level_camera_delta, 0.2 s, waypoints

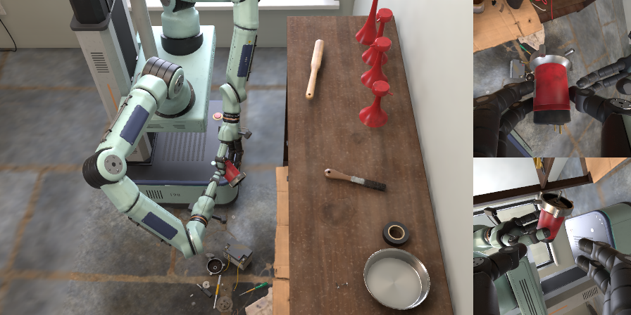R -159 1512 970, 20 29 94, -35 91 -21, 79, tips 0 -52 176, 15 50 178, -15 50 178. L -110 1536 1061, -12 79 -60, -41 -59 -69, 47, tips 0 35 176, 15 -35 178, -15 -34 177. Camera 2081, -4 81 58, 100 5 0

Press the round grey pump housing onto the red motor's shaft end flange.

R487516494493484488501t500500500i500500500m500501500 L501487500497505493485t500469488i500526492m500524493
